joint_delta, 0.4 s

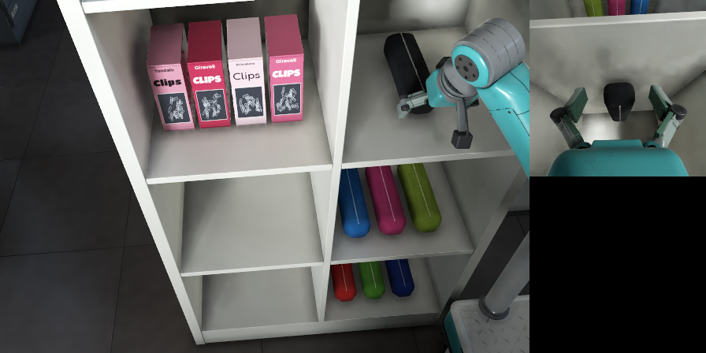R joints 49 2 130 -17 -108 32, 556 -392 43, 3 -45 -89, 100 1 3, 96. Camera 873 266 700, -1 -63 -78, -100 7 -5

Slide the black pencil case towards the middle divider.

R557558408522556464500
